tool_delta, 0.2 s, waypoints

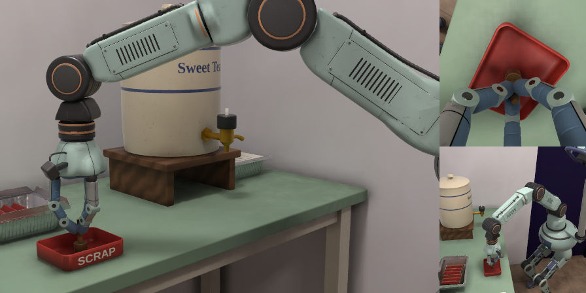R -237 324 978, -1 100 0, -71 -1 70, 1, tips 0 -6 146, 8 4 146, -10 5 146. Base. Camera 1202, 0 19 98, 100 0 0

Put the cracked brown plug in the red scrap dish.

R500501506500500500518t500519488i473489479m528486478 B500500500
